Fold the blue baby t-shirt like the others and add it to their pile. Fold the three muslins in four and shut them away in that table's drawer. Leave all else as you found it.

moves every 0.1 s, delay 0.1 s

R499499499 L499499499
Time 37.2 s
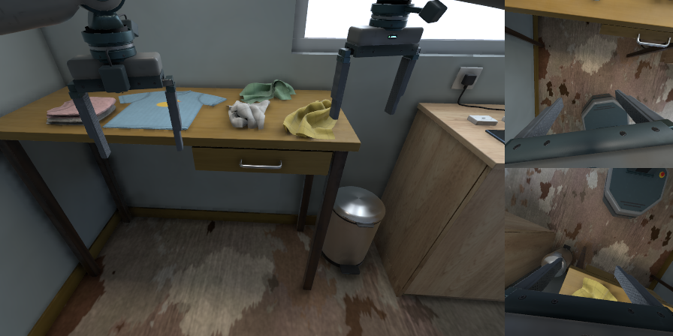C536 R555559380500600500402500481128e609507316 L438566354500600500598500519128e374513299 E489536

R499498499 L500498499
R500494499e498496502 L500494499e501497502
R500489498e498490502 L500489499e501491501
R500483498e498484502 L500483498e500485501
R499478498e498480502 L499478498e501480501
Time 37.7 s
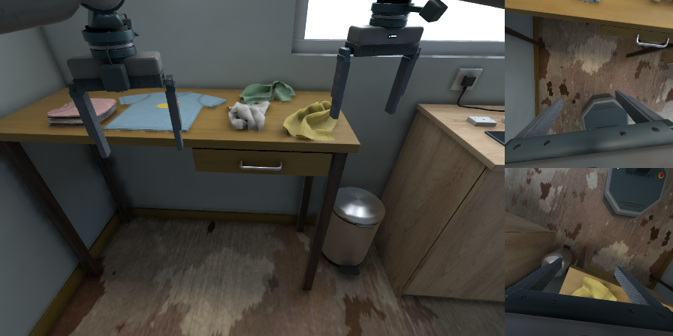C536 R555559380500600500402500481128e609507316 L438566354500600500598500519128e375514299 E489536

R499472499e497476502 L499473499e501477501
R499467499e496474502 L499468499e502474501
R499468499e497474502 L500469499e502474501
R500471499e498474502 L500471499e501475501
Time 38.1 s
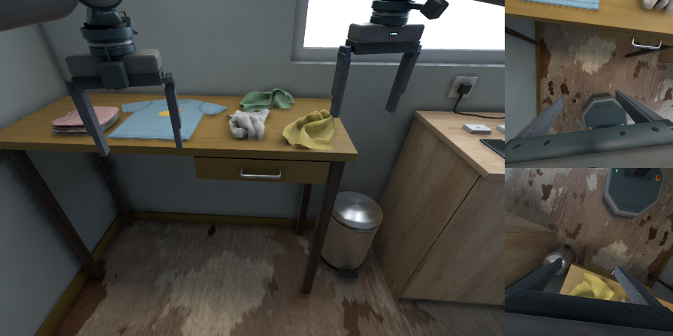C536 R555557380500600500402500481128e608508316 L438565353500600500598500519128e375514299 E489536

R500472499e498474502 L499472499e501475502
R500472499e498474502 L499472499e501475502
R499473499e498474502 L499473499e501475501
R499473498e498474502 L499473498e501475501
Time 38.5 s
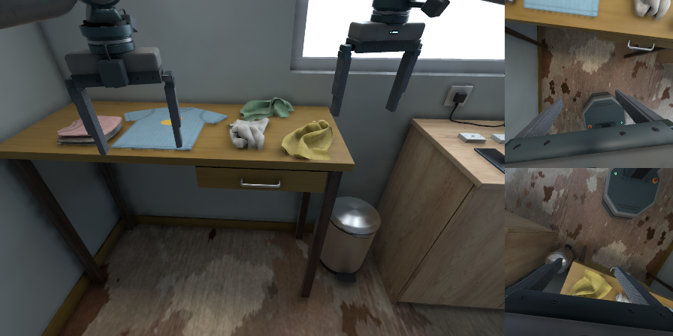C536 R555557380500600500402500481128e608507316 L438564354500600500598500519128e375514299 E489536

R499474498e498475502 L499474499e501476501
R499474499e498476502 L499475499e501477502
R500473499e498476503 L500474499e501476502
R500472499e498474503 L500473499e501475502
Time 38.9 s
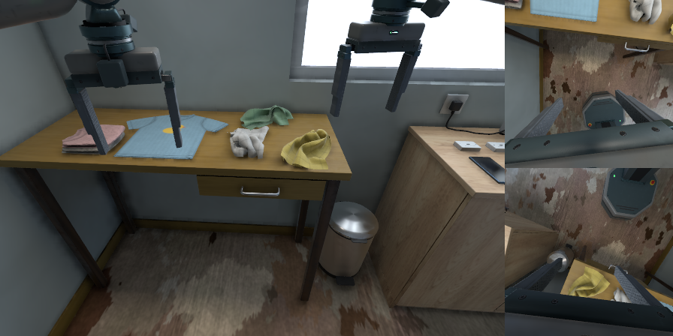C536 R555557380500600500402500481128e608507316 L438565354500600500598500519128e375514299 E489536

R499471499e498473502 L500471498e501473501
R499472498e498473502 L499473498e501474501
R499472498e497474502 L499473498e501475501
R499474498e498475502 L499475499e501477502
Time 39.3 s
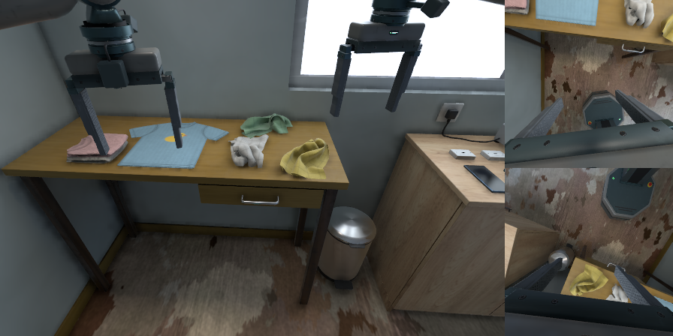C536 R555557380500600500402500481128e608508316 L438565353500600500598500519128e375514299 E489536

R499473499e497475502 L500473499e501476502
R499473499e498475503 L500473499e501476502
R500472499e498474503 L499472499e501475502
R500472498e498473502 L499472499e501474502
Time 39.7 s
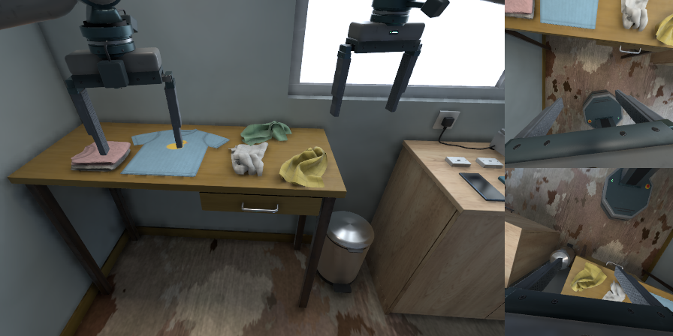C536 R555557380500600500402500481128e608507316 L438565353500600500598500519128e375514299 E489536

R500471498e497473502 L499472498e501474501
R499473498e497475502 L499473498e501475501
R499475499e497476503 L500475498e501477502
R499478499e498477503 L499478499e500478502
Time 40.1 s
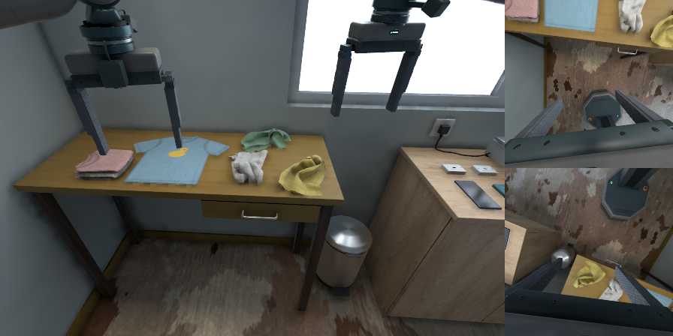C536 R555557380500600500402500481128e608507315 L438565353500600500598500519128e375514299 E489536

R499482499e499480503 L499483499e500482503
R500488498e499487503 L499489499e500488502
hold
hold
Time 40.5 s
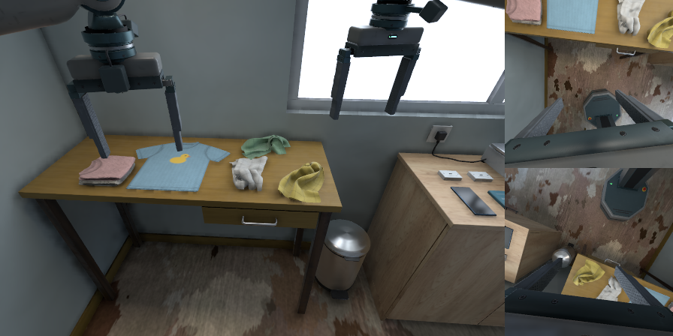C536 R555559380500600500402500481128e609507316 L438567353500600500598500519128e374514299 E489536

R499498499
hold
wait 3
B504502498
B511504496
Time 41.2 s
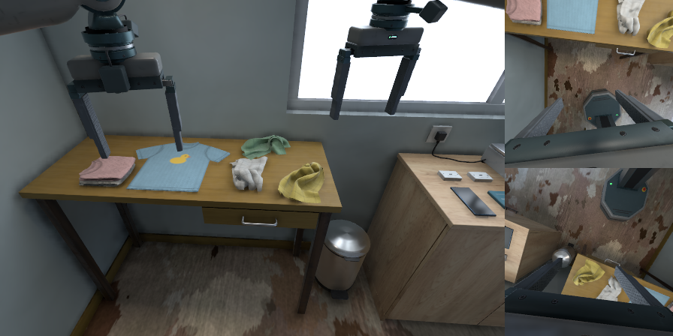C536 R555559380500600500402500481128e609507316 L438566353500600500598500519128e374513299 E489536

B517507494
B522510493
B527512491
B533513489
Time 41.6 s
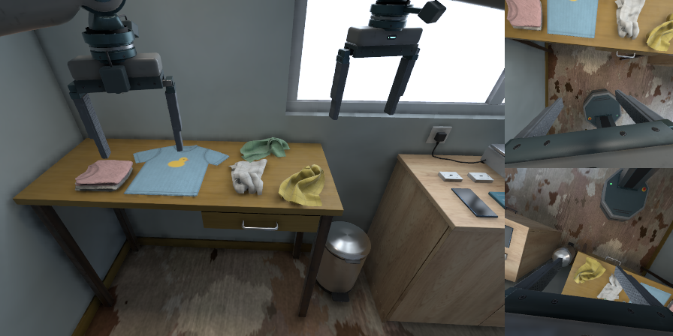C536 R555559381500600500402500481128e608507316 L438567354500600500598500519128e374514300 E489536

B538515487
B541517485
B545519484
B549520483
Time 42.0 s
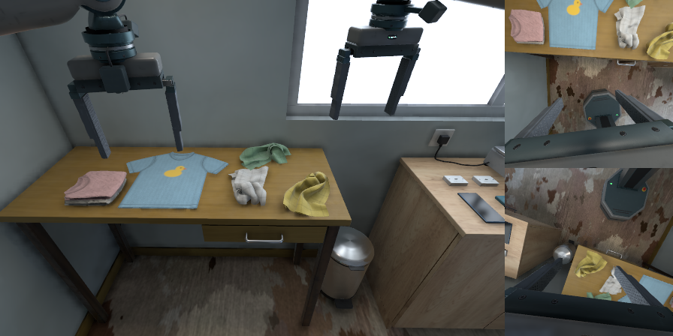C536 R555559381500600500402500481128e608507316 L438566354500600500598500519128e374514299 E489536

B551521482
B552522482
B554522481
B555522481
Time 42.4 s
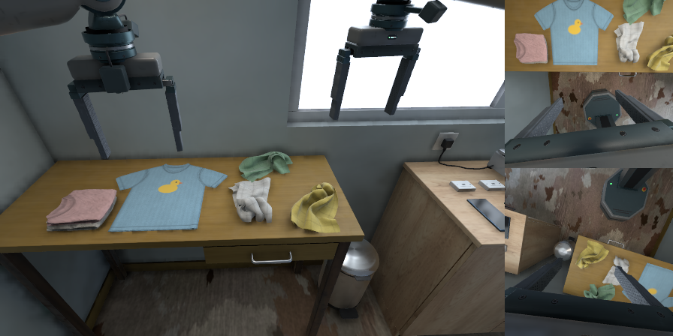C536 R555559380500600500402500481128e609507316 L438567354500600500598500519128e374513299 E489536

B555522481
B554522481
B552522482
B550521483
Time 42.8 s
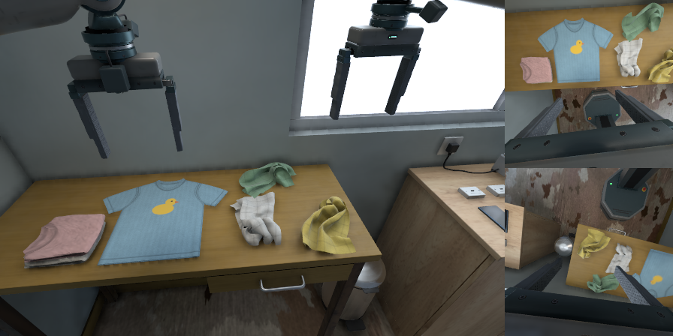C536 R555559380500600500402500481128e609507315 L438567353500600500598500519128e375513299 E489536

B547519483
B544518484
B540517486
B536515488
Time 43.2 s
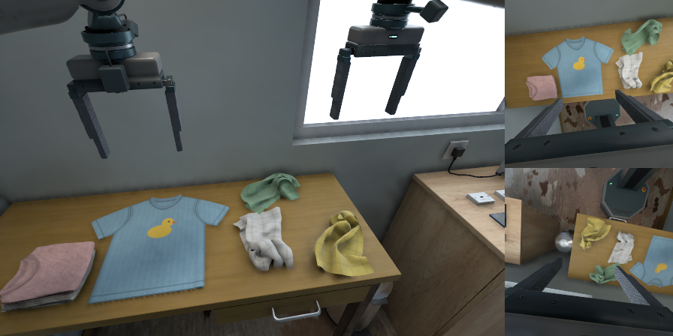C536 R555559380500600500402500481128e609507315 L438566353500600500598500519128e375513299 E489536

B531513489
B526511491
B520508493
B514506495
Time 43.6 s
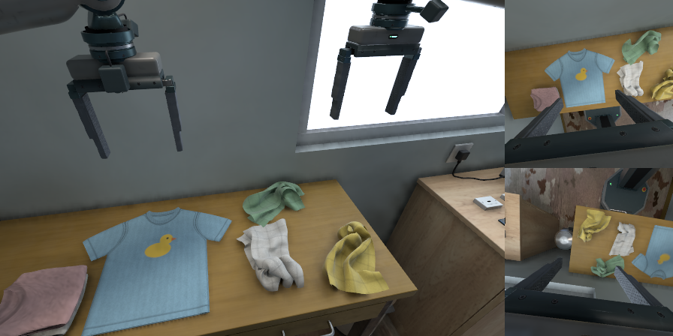C536 R555559380500600500402500481128e609507315 L438567353500600499598500519128e375513298 E489536

B508504497
hold
hold
hold
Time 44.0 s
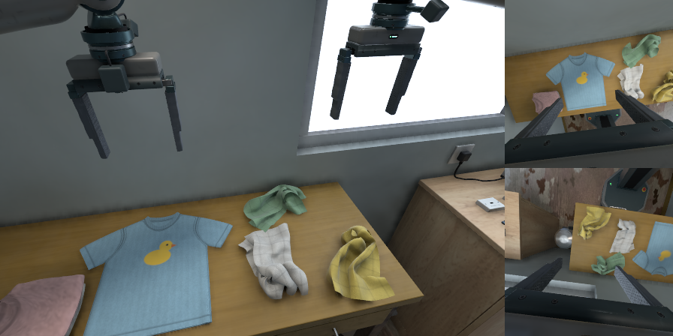C536 R555559380500600500402500481128e609507315 L438566353500600500598500519128e375513298 E489536

hold
L499500500
hold
hold
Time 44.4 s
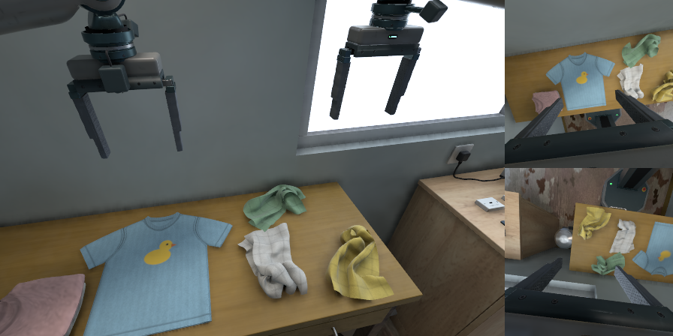C536 R555559380500600500402500481128e609507316 L438566353500600500598500519128e374513299 E489536

hold
hold
E512511
E535533
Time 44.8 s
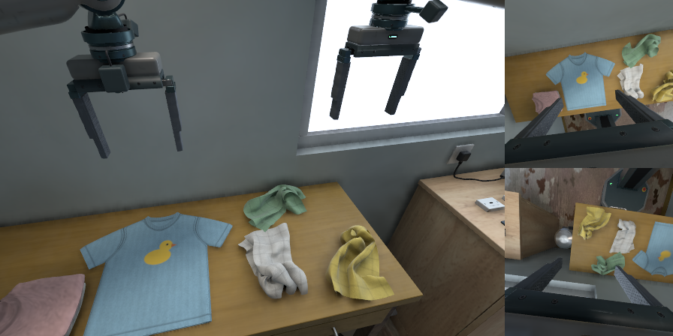C536 R555559380500600500402500481128e609507316 L438566353500600500598500519128e374513299 E489536

L499500499 E560556
E569565
E556553
hold
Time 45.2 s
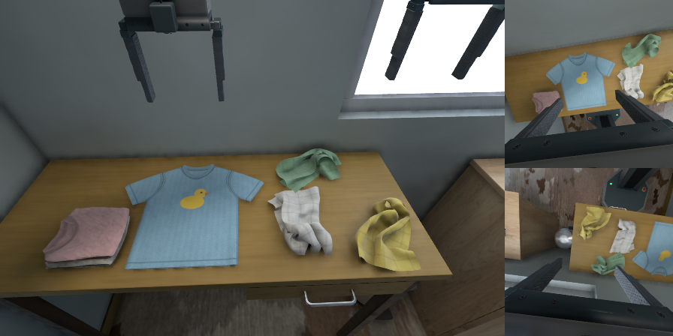C546 R584555366500600500400500501128e624503292 L464562363500600500600500499128e391509322 E500547

hold
R499499499
hold
hold
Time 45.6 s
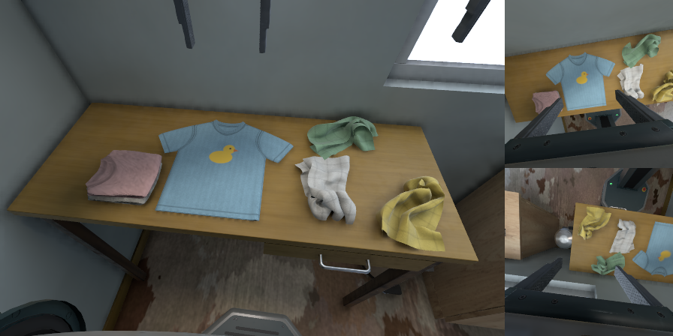C553 R599553357500600500401500512128e630501279 L479560367500600500599500488128e402507334 E507553

hold
R497499499 L498499499
R489500500500503500500 L495499500500497500500
R479501502500506500493 L490499502500494500493
R468502505500510500500 L484500504500490500500
R459503507500512500489 L480502506500488500495
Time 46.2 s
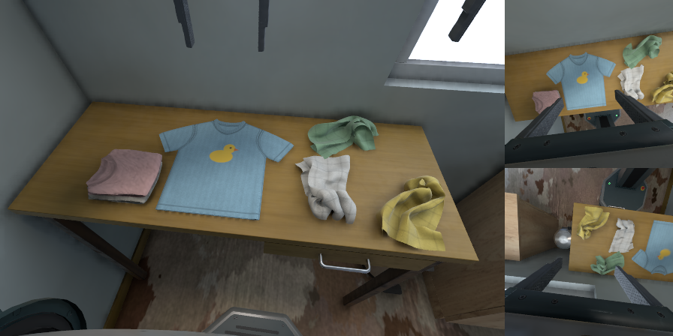C553 R596553357500600500401500515126e629500280 L478560367500600500600500491121e401507334 E507553

R450506509500515500500e475489522 L476504508500485500500
R444509510500517500493 L473506509500482500493
R439513510500520500500 L471509510500480500500
R437516511501522500494 L470512510501478500493
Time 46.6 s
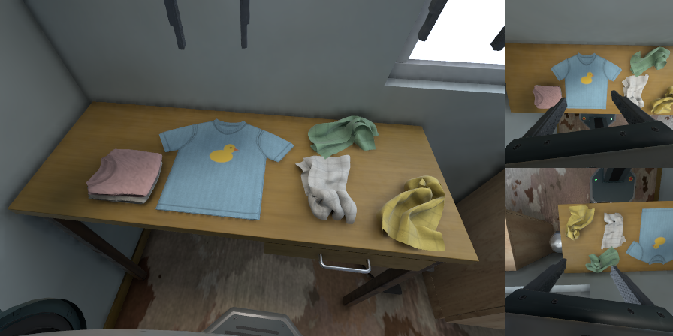C553 R581555360500600499405500531108e622497286 L471561370500600499600500508109e396508333 E507553

R437519511501522500500e463493530 L471516510501478500500
R439522511501522500493e461494530 L471518510500477500493
R442525511500522501500e461497529 L473521510500477500500
R445527511500523501493e461500529 L474523510500477500494
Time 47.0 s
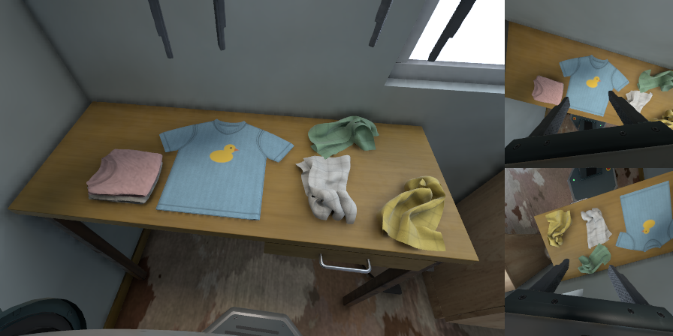C553 R560562365501600500416501555095e610494296 L461567374500600500594500533095e389511331 E507553

R448530511500523501500e462503528 L476526510500478500500
R450532510501522500493 L477527509500478500493
R453534510501522500500 L478529509501477500500
R456535509501522501494 L480530509501477500493e489513498
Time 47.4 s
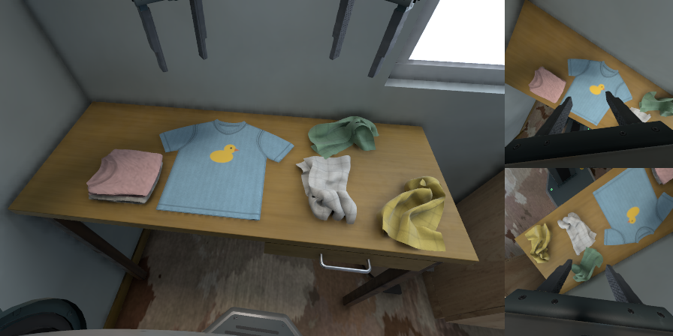C553 R541572369501600499434501575081e597494305 L453576377500600499582500557082e383515329 E507553

R459536509501522501500 L481533509500477500500e490514499
R462538509501523501493 L483534508500478500493
R465540509500523500500 L484536508500478500500
R468541509500522500493e465517521 L484537508501478500494
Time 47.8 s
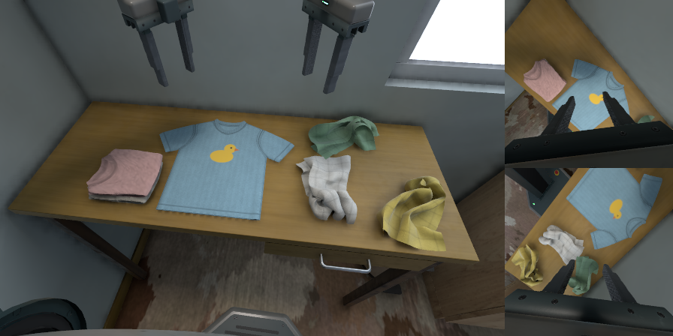C553 R527585372500600500457500590068e585497313 L446587381500600499563500577068e379520329 E507553

R470542509501522500500 L486539508501477500500
R473542508501522501493 L488539508501477500493
R477543507501522501500 L489540507500477500500
R480544508501522501495 L490540507500478500494
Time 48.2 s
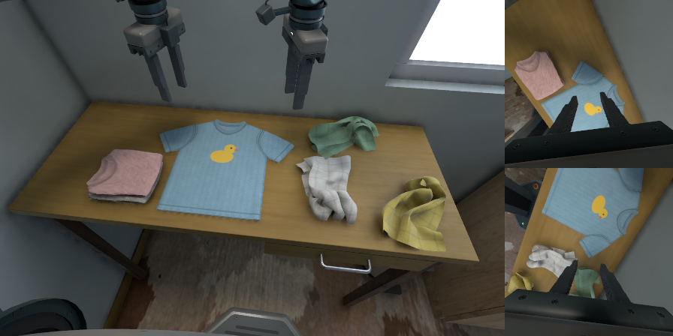C553 R516600376501600499482501598054e573503320 L441600384500600500540500592055e376526329 E507553

R483545507501520500500e480534518 L492541507500480500500e502518505
R484546507501517500500e485542519 L493543507501482501500
R487549506501511500500e488545518 L494546507501488500500
R490551506501506500496e486543516 L496549506501494500496
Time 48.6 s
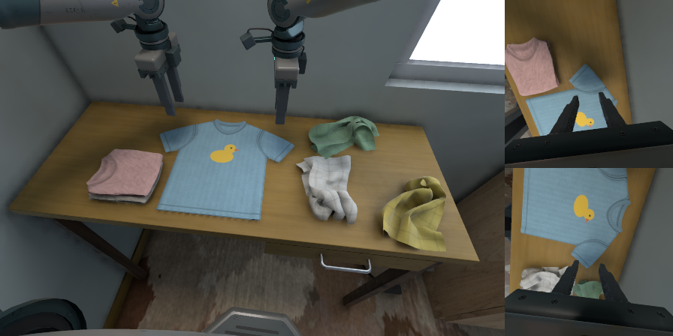C553 R509615379501600499506500600049e567513325 L438615387500600500516500599049e376532330 E507553

R493550505e486539513 L496549505
R494545504 L497546503
R496538503e493536509 L498539502
R498530502e501534506 L500530501
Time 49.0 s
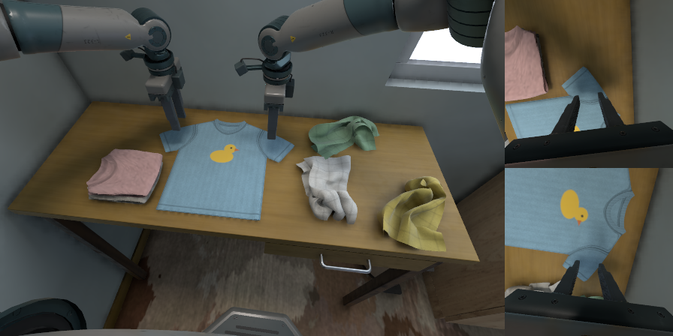C553 R506632381501600500512500599045e562525330 L436632389500600500511500599045e377540332 E507553

R500518501 L501518501
R501508500 L501508500
hold
hold
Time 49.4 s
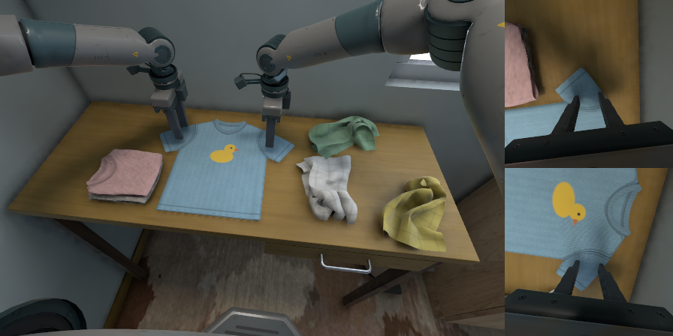C553 R505640382501600500512500599045e562533331 L436640390500600500511500599045e378545333 E507553

hold
hold
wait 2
R502498498 L502498498
hold
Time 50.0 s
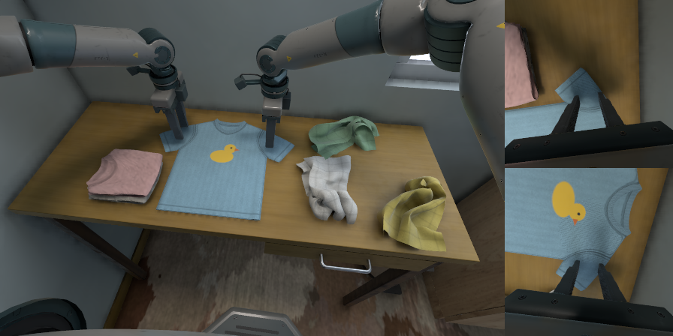C553 R505641382501600500512500599045e562533331 L436640390500600500511500599045e378545333 E507553

hold
L501498498
hold
hold
hold
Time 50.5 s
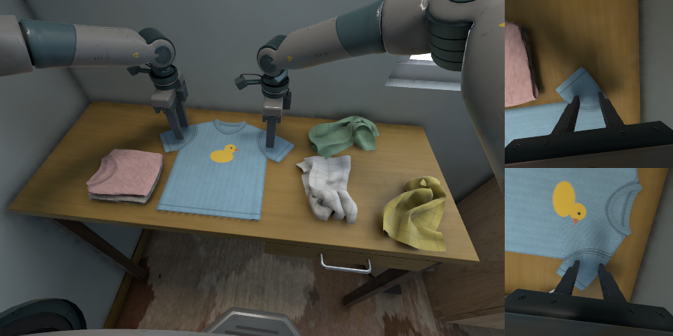C553 R506640382501600500512500599045e563533331 L436640389500600500511500599045e378545333 E507553

R501502499 L500502499
R501506499 L501506499
R501509499 L501509499
R500509499 L501509499
R500506498 L500506499
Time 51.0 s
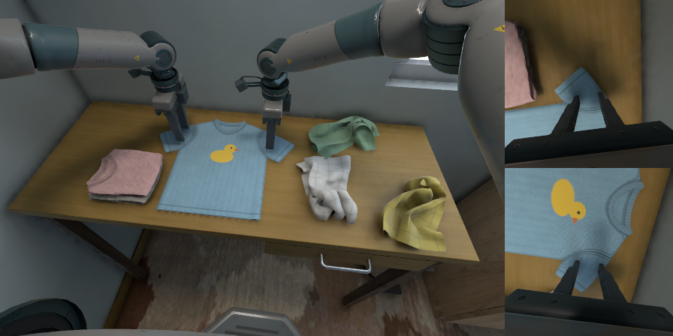C553 R506643382501600500512500599045e563534332 L436642390500600500511500599045e378546333 E507553

R500503498500500501497 L501502499500500500497
R501503498500500501496 L501501499500500500509
hold
hold
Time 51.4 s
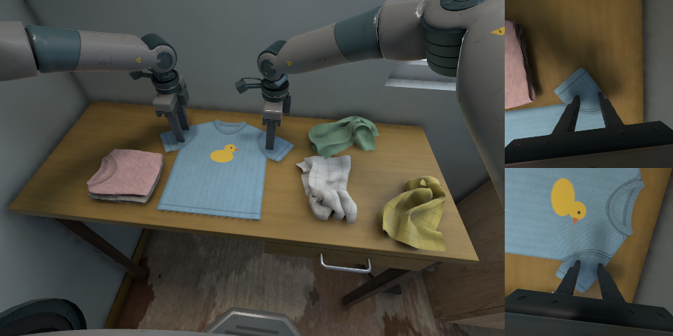C553 R506643382500600500512500599042e563536332 L436643390500600500511500599044e378547334 E507553

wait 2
R501502499500500500494 L500501499500500500490
L500501499500500500490
hold
L500501499500500501504
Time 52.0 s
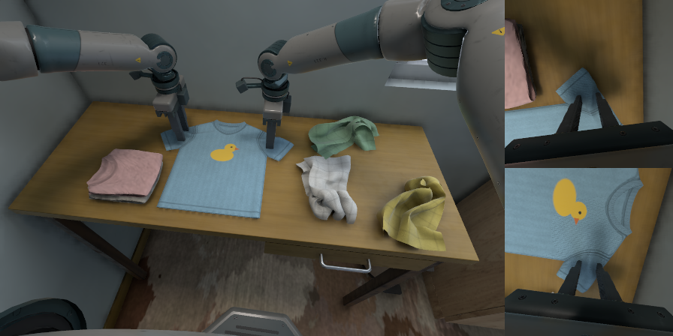C553 R506643382500600500512500599036e563536332 L436643390500600500511500599034e378547334 E507553

R501502499500500500493 L500501499500500501496
hold
hold
hold
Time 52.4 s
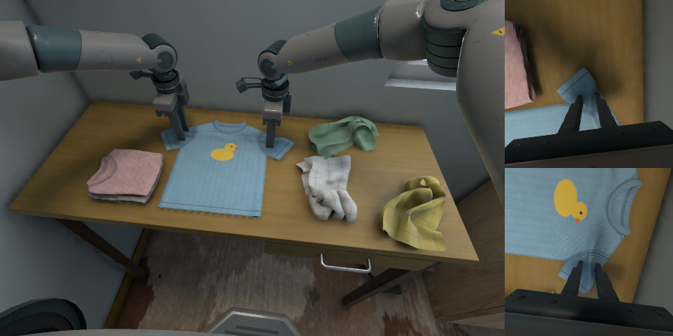C553 R506643382500600500512500599029e563536332 L436643390500600500511500599031e379547334 E507553

R501502498500499500494 L500500499500500500492
hold
hold
hold
R501502499500500500493 L501500499500500500494
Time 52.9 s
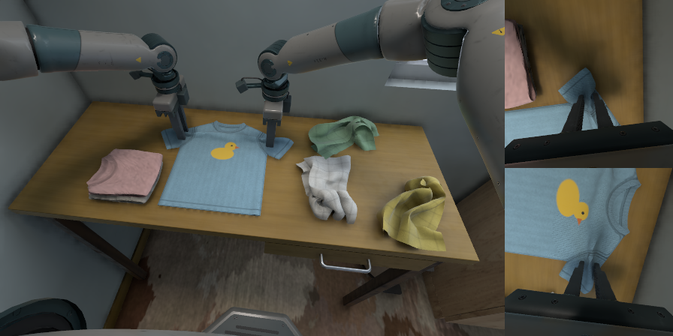C553 R506643382500600500511500599023e563536332 L436643390500600500511500599023e379547334 E507553

hold
hold
hold
R501502498500500500493 L500500499500500500493
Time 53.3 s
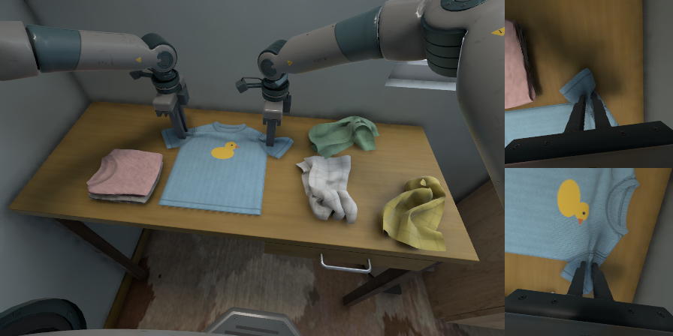C553 R506643382500600500511500599017e563536332 L436643390500600500511500599017e379547334 E507553

hold
hold
hold
R501502498500500500495 L500500499501500501495
R501501498500500500495 L500500500501500501495
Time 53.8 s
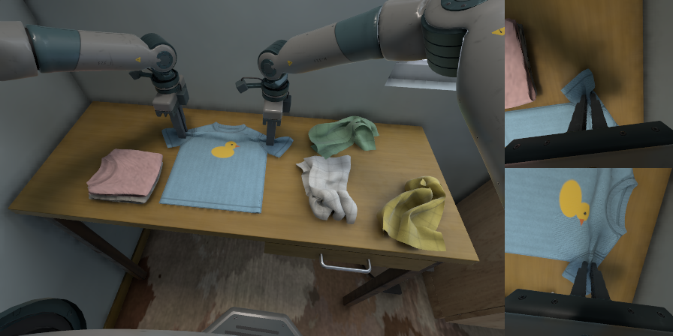C553 R506643382500600500511500599010e563536332 L436643390500600500511500599010e378547333 E507553

hold
L501500499500500500500
hold
R501502499500500500490 L500500499500500500490
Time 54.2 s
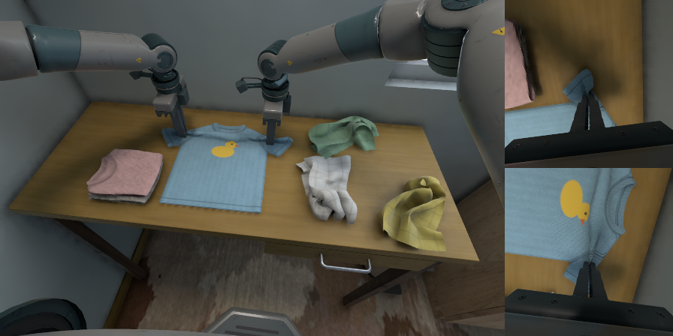C553 R506643382500600500511500599004e563536332 L436643390500600500511500599004e378547333 E507553

hold
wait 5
R501495499 L501494499
R501488499 L501487500
R501478500 L501477501
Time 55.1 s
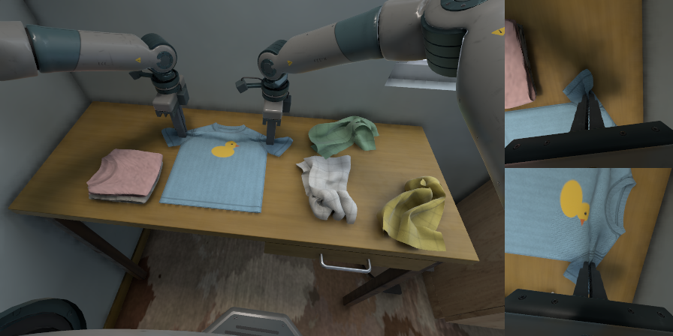C553 R506643382500600500512500599004e563536332 L436643390500600500511500599004e378547333 E507553

R501470500 L501469501
R501463501 L501462501
R501459502501500499500 L501459502501500500500
R501458503503500499500 L501457503503500500500
